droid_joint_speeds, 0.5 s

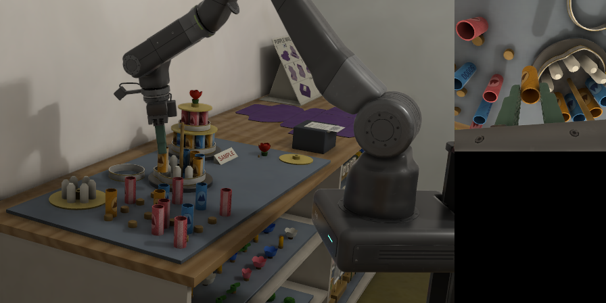R joints 29 52 72 -4 63 -25, 508 -340 127, -14 0 -99, -3 -100 0, 24. Torso joints 474. Base. Camera 524 1281 595, -11 -95 -28, -99 9 5

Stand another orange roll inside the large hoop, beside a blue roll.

[0.33, 0.15, -0.46, -0.01, 0.30, -0.13, 0.81, 0.000, 0.000, 0.000, 0.000]
